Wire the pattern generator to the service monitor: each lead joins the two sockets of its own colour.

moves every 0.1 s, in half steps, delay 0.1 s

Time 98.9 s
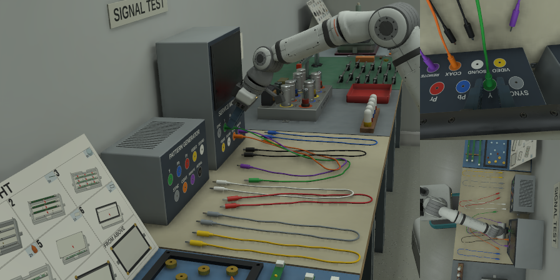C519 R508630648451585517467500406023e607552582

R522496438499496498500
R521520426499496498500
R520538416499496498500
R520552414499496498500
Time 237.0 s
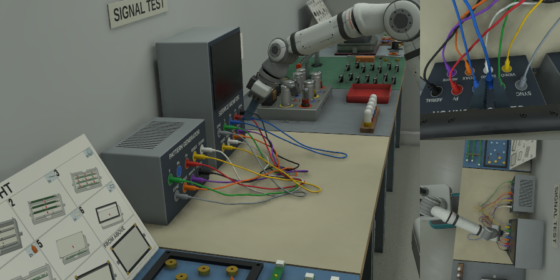C519 R518626647453586518465501406011e614548578

R456498394
R455498396
R455500396
R455500396
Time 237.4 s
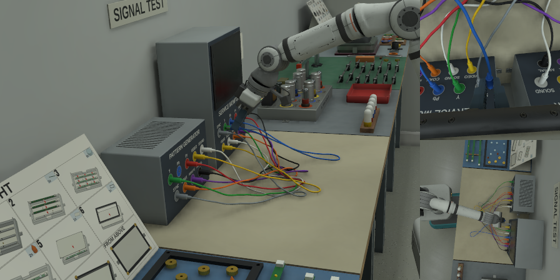C519 R509626624452586519465501406011e614546570

R457500396
R457500396499498502500
R454500394
R454500394
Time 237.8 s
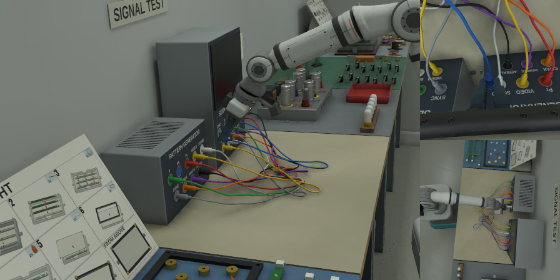C519 R499626602452586518465501406011e612546563

R454500394
R457500398
R459504403
R464510415
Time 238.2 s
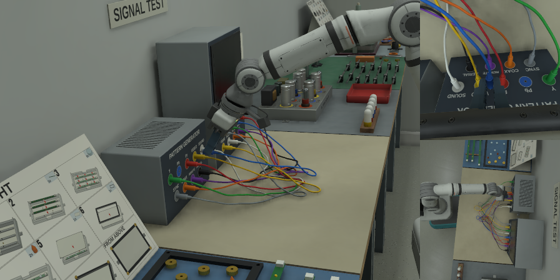C519 R490626580452586518465500406011e607548558

R470522438
R478530458
R480526481
R482516495
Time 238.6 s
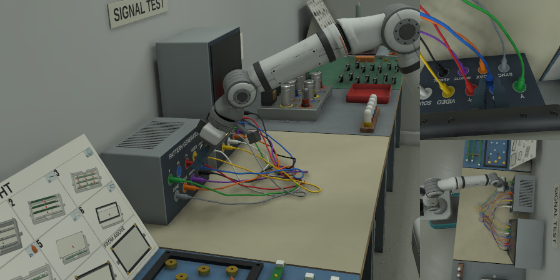C519 R483630566452586518466500406011e600550553

R488506501
hold
hold
R499498504
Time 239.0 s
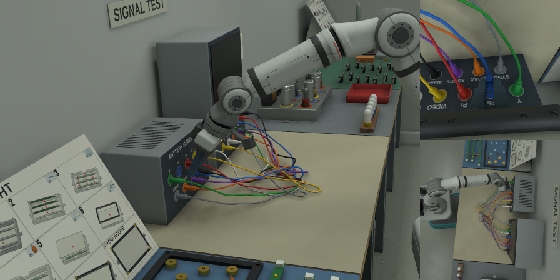C519 R481633565452586518466500406011e597552553

R493498506
R489498507
R489498505
R487498506
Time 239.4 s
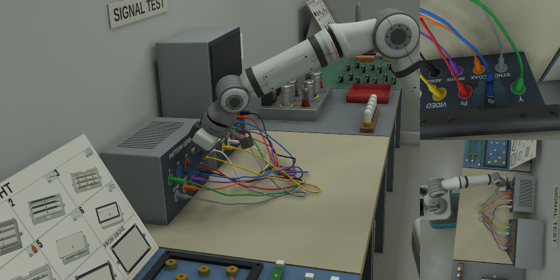C519 R479632566452586518466500406011e596552554

R485500506
R481498507
R481498507
R481498507
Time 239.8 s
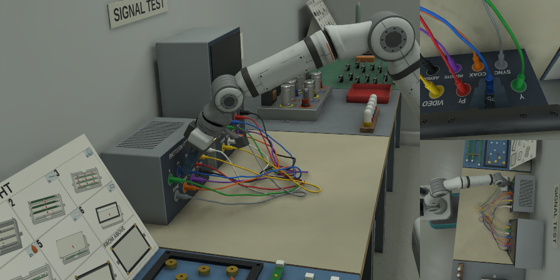C519 R477632567452586518466500406011e594554554

R480500510
hold
hold
R495500504
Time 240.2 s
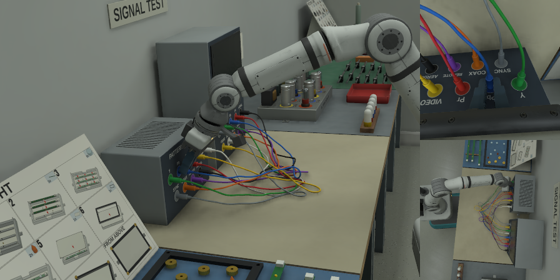C519 R476632567453587517466500406011e592555554

R502500501
R504500501
hold
hold
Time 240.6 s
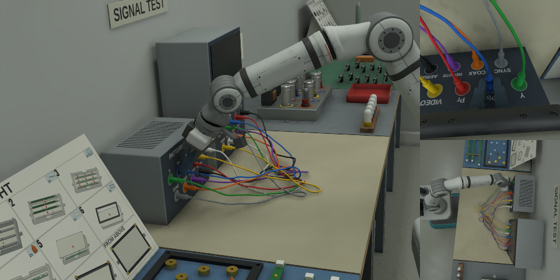C519 R476632567451585518466500406011e593554554

R504498501499502498512
hold
hold
hold
R500500500
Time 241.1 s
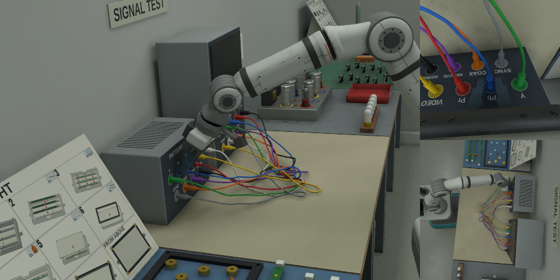C519 R476632567452586518465500406021e594554554

hold
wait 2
R503492497
R511482495500500500522
R523466492
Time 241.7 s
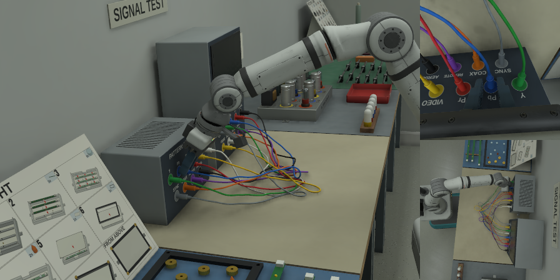C519 R476632567452586518465500406023e594554554

R536454488
R551444482
R564436476
R570434475
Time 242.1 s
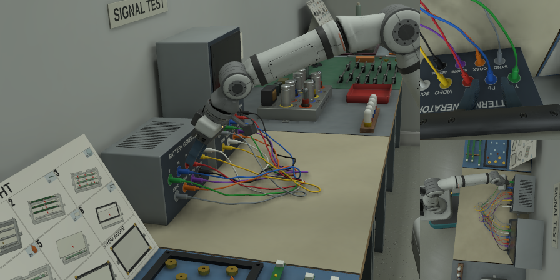C519 R483623565452586518465500406041e602550553

R570436475
R563446479
R551456482500500500500
R534470487
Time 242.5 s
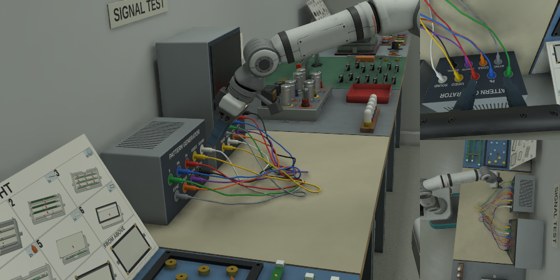C519 R498610560452586518465500406045e618544552

R519482493
R507492496
hold
hold
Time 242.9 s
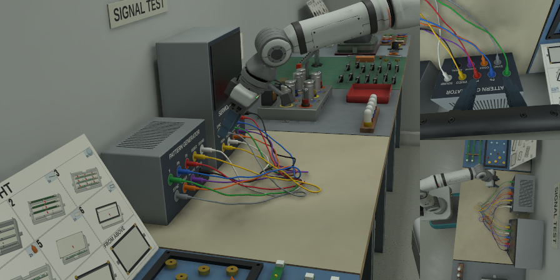C519 R502605558452586518465500406045e623542552

R500500500
hold
hold
hold
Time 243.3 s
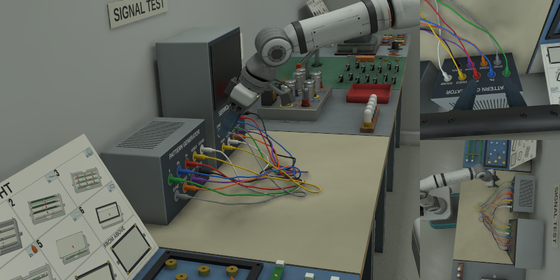C519 R502605558452586518465500406045e623542552

hold
hold
hold
hold
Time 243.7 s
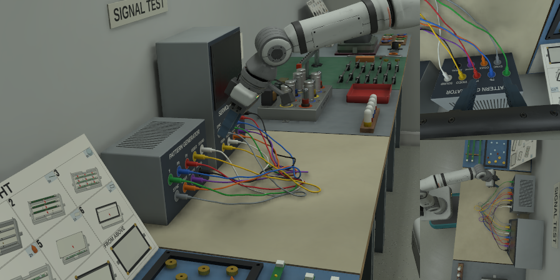C519 R502605558452586518465500406045e623542551

done
